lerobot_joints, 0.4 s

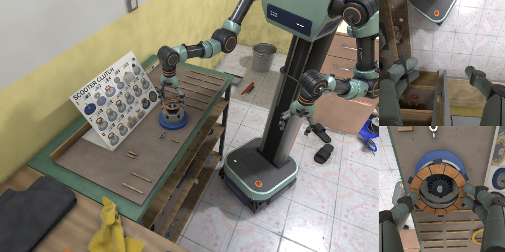R joints 35 -5 67 -4 -101 63, 595 -195 143, 0 0 -100, 48 -88 0, 75, tips 0 -49 145, 12 43 147, -12 43 147. L joints -21 21 136 21 -112 -43, 289 278 159, 0 -1 -100, -51 86 -1, 78, tips 0 48 145, 12 -47 147, -12 -47 147. Torso joints 891. Base. Camera 1068 651 940, -40 -58 -71, -82 57 -1
{"right_j1.pos": 34.7, "right_j2.pos": -5.1, "right_j3.pos": 66.7, "right_j4.pos": -4.4, "right_j5.pos": -101.1, "right_j6.pos": 63.3, "right_grip.pos": 59, "right_thumb_x.pos": 0.0, "right_thumb_y.pos": -48.9, "right_thumb_z.pos": 145.2, "right_index_x.pos": 11.5, "right_index_y.pos": 43.2, "right_index_z.pos": 146.7, "right_middle_x.pos": -11.5, "right_middle_y.pos": 43.2, "right_middle_z.pos": 146.7, "left_j1.pos": -20.7, "left_j2.pos": 20.8, "left_j3.pos": 136.0, "left_j4.pos": 21.2, "left_j5.pos": -112.2, "left_j6.pos": -43.3, "left_grip.pos": 62, "left_thumb_x.pos": 0.0, "left_thumb_y.pos": 48.0, "left_thumb_z.pos": 145.3, "left_index_x.pos": 11.5, "left_index_y.pos": -47.0, "left_index_z.pos": 146.7, "left_middle_x.pos": -11.5, "left_middle_y.pos": -47.0, "left_middle_z.pos": 146.7, "t1.pos": 890.9, "forward.pos": 0.0, "left.pos": 0.0, "turn_left.pos": 0.0}

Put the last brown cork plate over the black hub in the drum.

{"right_j1.pos": 34.7, "right_j2.pos": -4.8, "right_j3.pos": 66.1, "right_j4.pos": -4.2, "right_j5.pos": -100.6, "right_j6.pos": 63.2, "right_grip.pos": 48, "right_thumb_x.pos": 0.0, "right_thumb_y.pos": -35.9, "right_thumb_z.pos": 144.4, "right_index_x.pos": 11.5, "right_index_y.pos": 33.4, "right_index_z.pos": 145.7, "right_middle_x.pos": -11.5, "right_middle_y.pos": 33.4, "right_middle_z.pos": 145.7, "left_j1.pos": -20.7, "left_j2.pos": 20.7, "left_j3.pos": 136.0, "left_j4.pos": 21.2, "left_j5.pos": -112.2, "left_j6.pos": -43.3, "left_grip.pos": 62, "left_thumb_x.pos": 0.0, "left_thumb_y.pos": 47.8, "left_thumb_z.pos": 145.3, "left_index_x.pos": 11.5, "left_index_y.pos": -47.6, "left_index_z.pos": 146.7, "left_middle_x.pos": -11.5, "left_middle_y.pos": -47.8, "left_middle_z.pos": 146.7, "t1.pos": 890.9, "forward.pos": 0.0, "left.pos": 0.0, "turn_left.pos": 0.0}
